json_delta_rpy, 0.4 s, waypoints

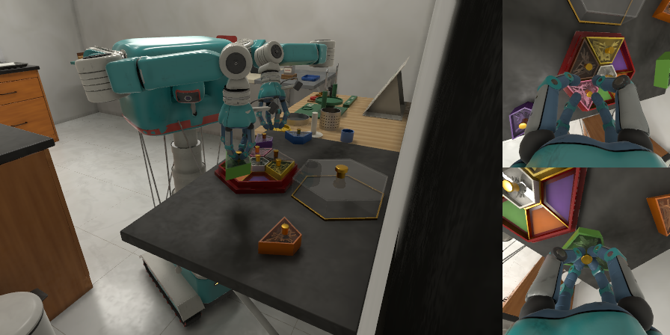R 547 -138 135, -1 1 -100, 36 -93 -1, 7, tips 0 -11 123, 11 0 123, 0 10 122, -9 0 122. L 442 80 133, 37 -22 -90, 84 -34 43, 28, tips 0 20 123, 21 0 123, 0 -21 123, -20 0 123. Base. Camera 1083 -537 431, -69 57 -45, 64 77 0

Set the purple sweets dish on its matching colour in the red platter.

{"right": {"position": {"x": -115.6, "y": 84.9, "z": -2.6}, "rotation": {"roll": -0.7, "pitch": 0.1, "yaw": -29.3}, "grip": 0.00, "thumb": {"thumb_x": 0.0, "thumb_y": 13.2, "thumb_z": -7.4}, "index": {"index_x": -23.0, "index_y": 1.0, "index_z": -14.0}, "middle": {"middle_x": -1.0, "middle_y": -17.0, "middle_z": -10.0}, "ring": {"ring_x": 15.9, "ring_y": 1.0, "ring_z": -9.4}}, "left": {"position": {"x": -121.6, "y": 78.6, "z": -17.3}, "rotation": {"roll": 11.6, "pitch": 18.1, "yaw": -10.8}, "thumb": {"thumb_x": 0.0, "thumb_y": -0.1, "thumb_z": 0.0}, "index": {"index_x": -0.5, "index_y": 0.0, "index_z": 0.3}, "middle": {"middle_x": 0.0, "middle_y": -0.1, "middle_z": 0.0}, "ring": {"ring_x": -0.8, "ring_y": 0.0, "ring_z": 0.0}}, "base": {"forward": 0.1, "left": 0.0, "turn_left": 0.0}}
